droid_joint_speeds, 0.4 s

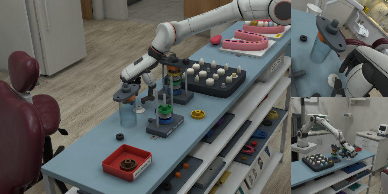R joints 15 41 72 20 45 -59, 814 -108 25, -1 6 -100, 97 22 0, 11, tips 24 44 155, 25 90 157, 9 61 105, -14 57 94, -30 55 85. Torso joints 482. Base. Camera 558 1311 802, 14 -88 -46, -99 -13 -5

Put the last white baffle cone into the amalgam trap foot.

[-0.01, 0.00, 0.00, 0.00, 0.00, 0.01, 0.92, 0.000, 0.000, 0.000, 0.000, 0.000, 0.000, 0.000, 0.000, 0.000, 0.000, 0.000, 0.000, 0.000, 0.000, 0.000, 0.000, 0.000, 0.000, 0.000]
